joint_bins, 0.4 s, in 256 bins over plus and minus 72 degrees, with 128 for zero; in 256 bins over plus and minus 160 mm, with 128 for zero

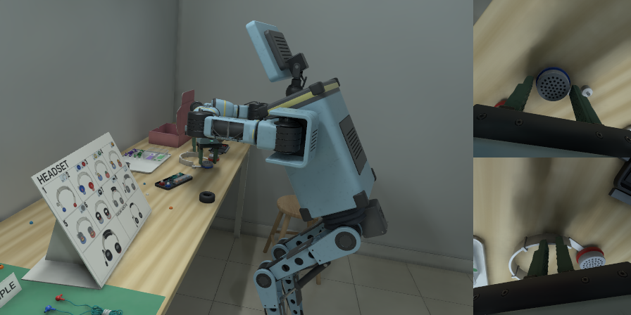R joints 111 17 -78 49 91 -94 -107, 639 -151 38, -17 17 -97, -66 -75 -1, 14. L joints 118 4 -96 79 -92 84 -142, 513 -41 32, 0 0 -100, 61 79 0, 61. Torso joints 345. Base. Camera -253 1421 586, 37 -88 -30, -90 -42 10

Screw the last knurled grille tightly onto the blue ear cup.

128 128 128 128 128 128 128 32 128 128 129 128 129 128 129 153 128 128 128 128
